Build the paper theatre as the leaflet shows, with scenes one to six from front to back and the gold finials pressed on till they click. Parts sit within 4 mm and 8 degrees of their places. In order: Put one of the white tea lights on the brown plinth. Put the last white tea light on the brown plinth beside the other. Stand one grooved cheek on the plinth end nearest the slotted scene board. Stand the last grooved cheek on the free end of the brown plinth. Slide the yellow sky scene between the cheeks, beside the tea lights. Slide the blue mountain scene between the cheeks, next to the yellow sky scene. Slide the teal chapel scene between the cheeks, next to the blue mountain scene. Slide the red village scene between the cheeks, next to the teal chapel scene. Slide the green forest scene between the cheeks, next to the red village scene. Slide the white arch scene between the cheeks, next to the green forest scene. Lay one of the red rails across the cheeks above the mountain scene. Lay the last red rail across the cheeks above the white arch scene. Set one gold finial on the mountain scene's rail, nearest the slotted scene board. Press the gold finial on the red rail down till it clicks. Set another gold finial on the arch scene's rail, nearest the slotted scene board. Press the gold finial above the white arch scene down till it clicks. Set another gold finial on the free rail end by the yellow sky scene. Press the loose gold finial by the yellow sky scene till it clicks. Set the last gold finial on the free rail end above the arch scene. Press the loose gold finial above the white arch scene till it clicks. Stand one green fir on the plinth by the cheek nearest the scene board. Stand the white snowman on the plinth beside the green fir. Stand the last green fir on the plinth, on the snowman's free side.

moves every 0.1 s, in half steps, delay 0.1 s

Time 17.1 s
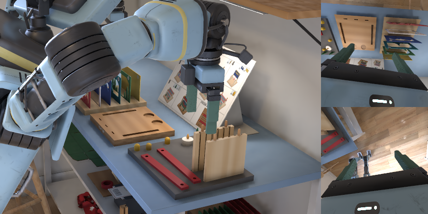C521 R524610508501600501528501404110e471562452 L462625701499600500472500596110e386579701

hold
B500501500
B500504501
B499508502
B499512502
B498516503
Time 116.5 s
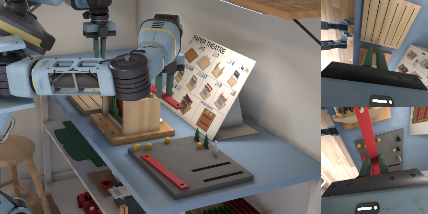C521 R506641634500600501589499545023e485604559 L447640724499600500590501544012e388585770

R463474597 L466488587500502500540
R463476597500502500500 L472490572500500502540
R463484597 L482494549500500502527
R461490599e493486591 L491498525
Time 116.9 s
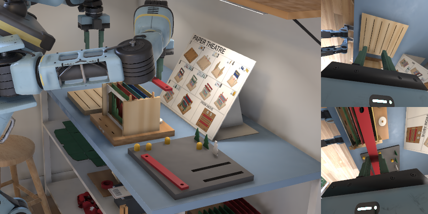C521 R498635655500600500590500544023e487600579 L440638742498600500590502543049e373590776

R461502599e489490590 L497500510502500500500
R465518593e486498584
R474542568 L500500500
R485552540
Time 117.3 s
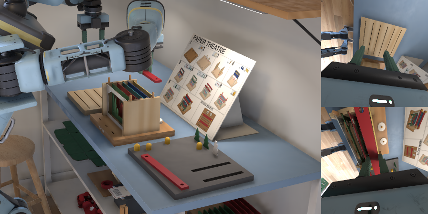C521 R490637676500600500590500544023e484598599 L439638744498600500590501543054e370591777

R496544515
R498528502
R500512500
hold
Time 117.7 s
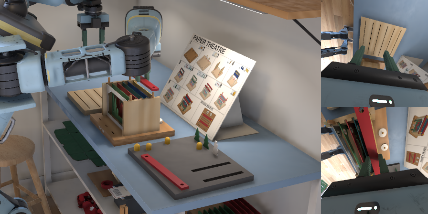C521 R489646679500600500590500544023e484603603 L439637744498600501590501543054e370591777

hold
hold
R500504500502500502500
R498510500
R498516500
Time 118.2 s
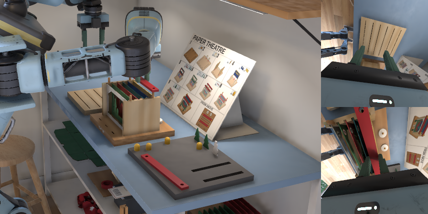C521 R489646680500600501590500544023e484603603 L439637744498600501590501543054e370591777

R500518500
R500518500
R500518498
R500516498
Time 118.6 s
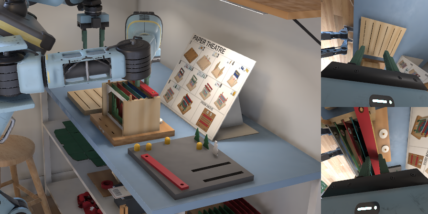C521 R489650680499600501590500544023e484606603 L439637744498600501590501543054e370591777

R500512500
R500508500
hold
hold
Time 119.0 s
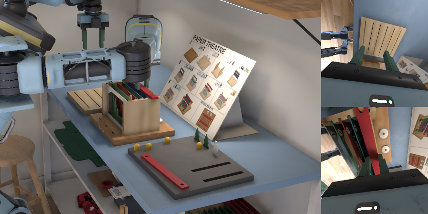C521 R489652679500600501590500544023e485607603 L439637744498600501590501543054e370591777

R500502502502500502511
R500500502
R500500500
hold
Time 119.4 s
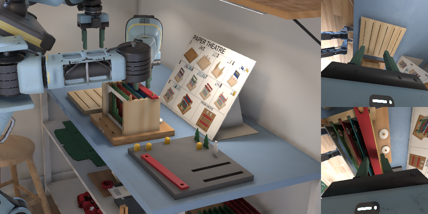C521 R489652680499600502590500544034e485607603 L439638744498600501590501543054e370591777

hold
hold
R500486500
R502470496
R506452479e502468484
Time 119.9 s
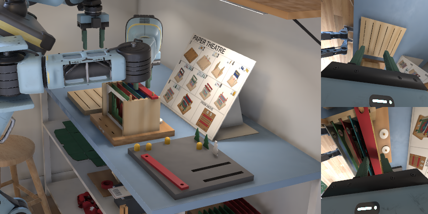C521 R489652679499600502590500544034e485607602 L439638744498600501590501543054e370591777

R511444454500500500504
R518462427500498500500
R521492409
R523512403498496500500
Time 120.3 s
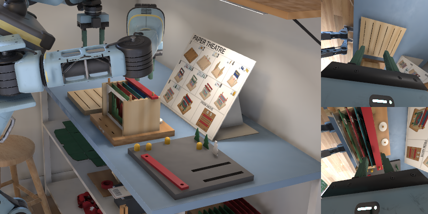C521 R491642670499600502590500545038e486602594 L439637744498600500590501543054e370591777

R521522403 L500500500
R521526405500498500500e499514403
R521528405500498500500e493514408
R523528405498496500500e487516409
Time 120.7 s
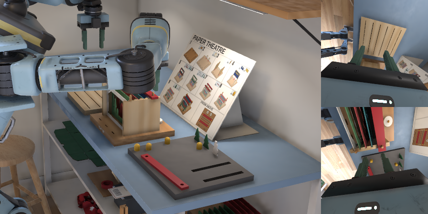C521 R495646649500600502589499546038e487605573 L439638744498600500590501543054e370591777

R523530405e481514410
R521530405500498500500
R521528405500496500500
R521528405
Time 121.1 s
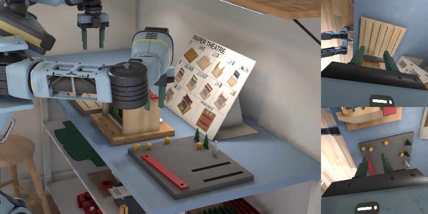C521 R500652628500600502588499548038e483609553 L439638744498600500590501543054e370591777

R521528405498498500500
R521530405498496500500
R523532407
R521538409500498498500
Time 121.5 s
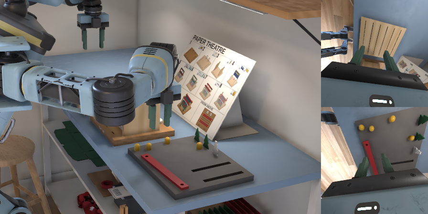C521 R505659607500600501586500551038e475612536 L439638744498600500590501543054e370591777

R518544415500498498500e457504445
R513552438
R508554463
R504542483
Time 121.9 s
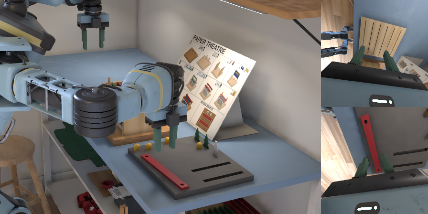C521 R508668590500600502586499552038e466614524 L439637744498600501590501543054e370591777

R502522496
R500508502
R500502502
hold
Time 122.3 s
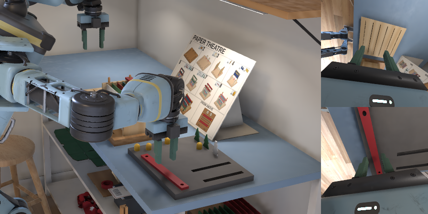C521 R509674588500600501586499552038e465616523 L439638744498600501590501543054e370591777

hold
R500512500498500500496
R498524500
R498536500500498502500
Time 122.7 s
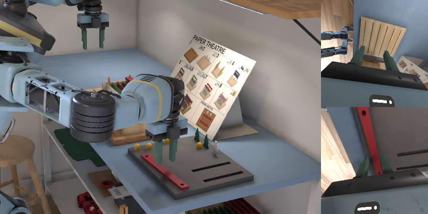C521 R509676588500600501586499552034e466616524 L439638744498600501590501543054e370591777

R500540500
R500532500500500500500
R500520500
hold
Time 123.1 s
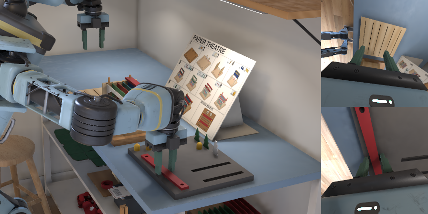C521 R509683588500600501585500552034e466619524 L439638744498600501590501543054e370591777

hold
R500500500500500500466
hold
hold
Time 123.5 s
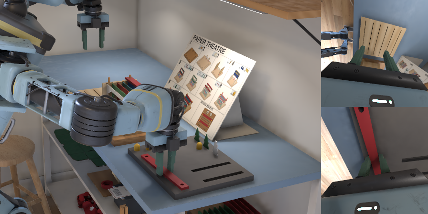C521 R509684588500600501585500552023e466619524 L439638744498600501590501543054e370591777

hold
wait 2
R500484500
R498464502
R497436508
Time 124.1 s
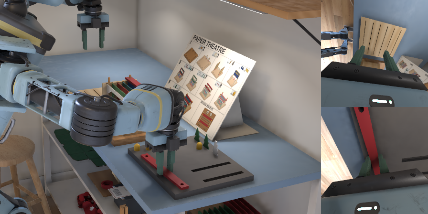C521 R509683588500600501585500552023e466619524 L439638744498600501590501543054e370591777

R492414517500502500500
R486406534e514470512
R478410549500502500500e523468527
R471420564e531474539
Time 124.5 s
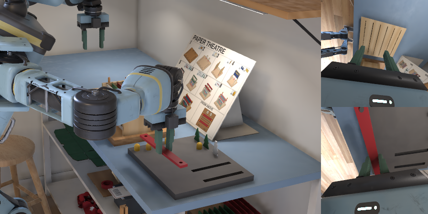C521 R507666592500600501586499551023e467614525 L439638744498600501590501543054e370591777

R468432572500504500500e536476550
R463444581
R460450587500504502500
R458460590
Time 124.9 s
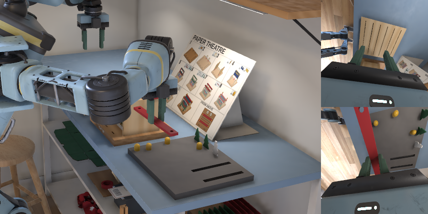C521 R500650607500600501587499550023e475609535 L439638744498600501590501543054e370591777

R459466592500502500500
R457472594502504500500e532478583
R455478596e526474585 Le498498500
R455480596500502500500e523480590
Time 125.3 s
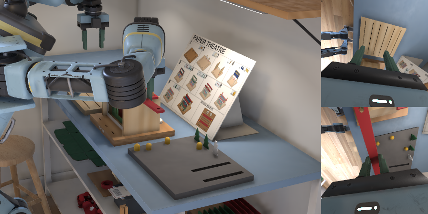C521 R491643627500600500588500547023e483605552 L439638744498600501590501543054e371591777

R457482598502502500500e517480595
R455490596500504500500e512484597
R455488596e506484598
R455494596502502500500e499488597
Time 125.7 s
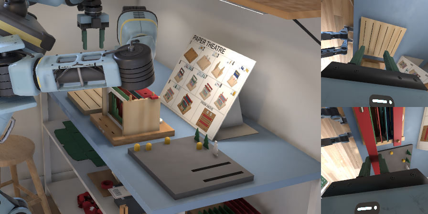C521 R481639648500600500589500545023e487600573 L439638744498600501590501543054e370591777

R457504594502502500500e495494591
R464524573e493506573
R476540549e496518547
R489536524e499518522
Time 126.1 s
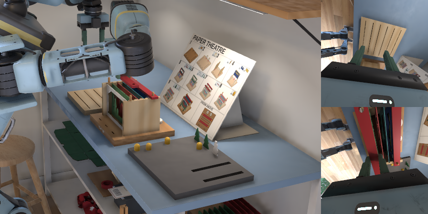C521 R472640668500600500590500544023e486599593 L439638744498600501590501543054e370590777

R497524506e501514506
R500512500e502506496
hold
hold
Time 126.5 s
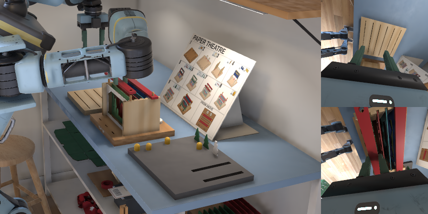C521 R471646671500600501590499544023e486602596 L439637744498600501590501543054e370590777

hold
hold
R500506500
R498512500498500500500
R498516500
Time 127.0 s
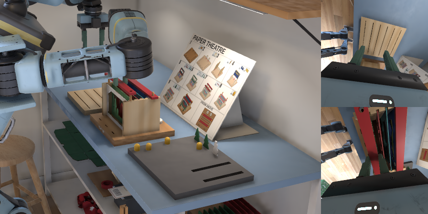C521 R471647671500600500590500544023e486602596 L439638744498600501590501543054e370590777

R500518500
R500518500
R500518500
R500516500
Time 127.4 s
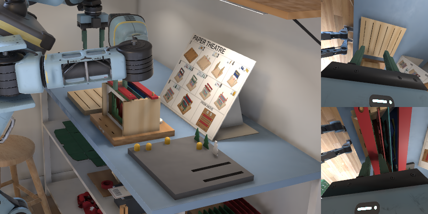C521 R471651671500600500590500544023e486604596 L439638744498600501590501543054e370591777

R500512500
R500506500
hold
hold
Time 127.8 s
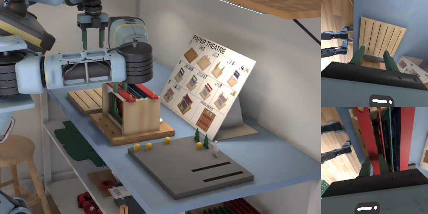C521 R471653671500600500590500544023e486606596 L439638744498600501590501543054e370590777

R500500500500500500511
hold
hold
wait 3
R500484500
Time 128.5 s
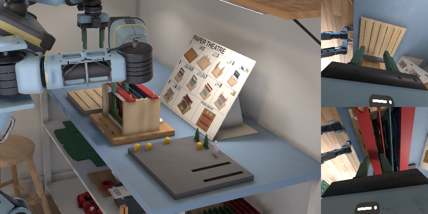C521 R471653671500600500590500544034e486606596 L439638744498600501590501543054e370590777

R506466497500502500500
R526454481498512500500
R550454460498522500500
R566472448500530500500e505482443
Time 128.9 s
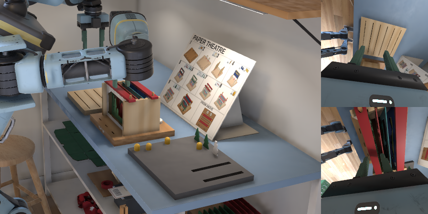C521 R473647669500600499591500541034e486603594 L439638744498600500590501543054e370590777

R572496443500536500500
R572508441500538500500
R570516443500538500500
R570522445500538500500
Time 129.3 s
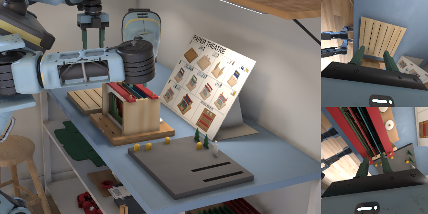C521 R488644657500600500599500516034e487602581 L439638744498600501590501543054e370590777

R568530446500538498500
R564540448500538498500e496514452
R557552453500538500500
R548566462500538500500
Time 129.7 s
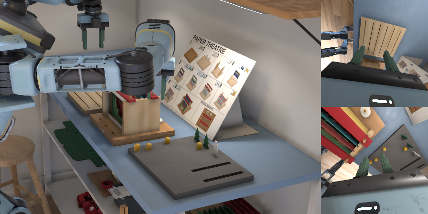C521 R502650645500600500599500487034e487605570 L439637744498600501590501543054e370590777

R537576469500536498500
R524580481500528498500
R513576490500518500500
R503554496500508500500
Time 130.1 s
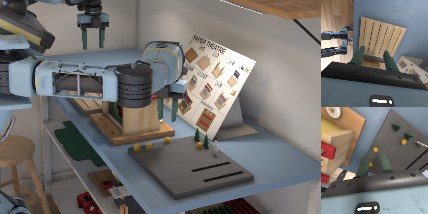C521 R511666638500600500593500462034e486613565 L439638744498600501590501543054e370590777

R500528500
R500512500
hold
R500500500
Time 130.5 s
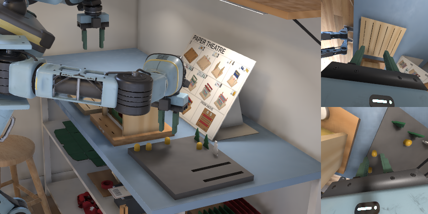C521 R511674638500600500591500459034e486617565 L439638744498600501590501543054e370590777

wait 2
R500510502500500500494
R500522502
R498536500
R498542500
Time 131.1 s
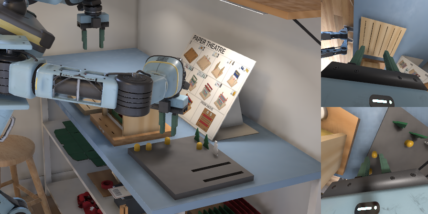C521 R511676638500600500591500459028e486618565 L439638744498600501590501543054e370590777

R500534500
R502518500
R500508500
hold
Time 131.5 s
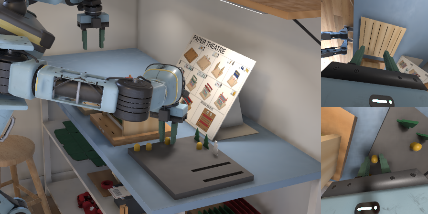C521 R512683638500600500591500459028e486622566 L439638744498600501590501543054e370590777

hold
R500500498500500500472
hold
hold
